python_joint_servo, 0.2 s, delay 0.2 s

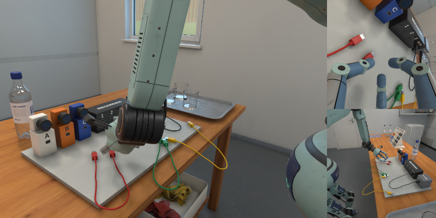R joints -36 54 111 75 -56 46, 506 157 83, 70 -44 -56, -22 -88 42, 29, tips 0 -23 146, 20 11 147, -20 11 147. Torso joints 291. Base. Camera 95 548 389, 52 -78 -34, -82 -56 5
arm.servo_j([-0.626, 0.936, 1.929, 1.304, -0.984, 0.810])
arm.gripper.move(0.029)
arm.move_thumb(0.000, -0.023, 0.146)
arm.move_index(0.020, 0.011, 0.147)
arm.move_middle(-0.020, 0.011, 0.147)
torso.move(0.291)
base.move(0.000, 0.000, 0.000)

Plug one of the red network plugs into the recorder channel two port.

arm.servo_j([-0.650, 0.993, 1.852, 1.391, -0.979, 0.776])
arm.move_index(0.019, 0.012, 0.147)
arm.move_middle(-0.019, 0.011, 0.146)
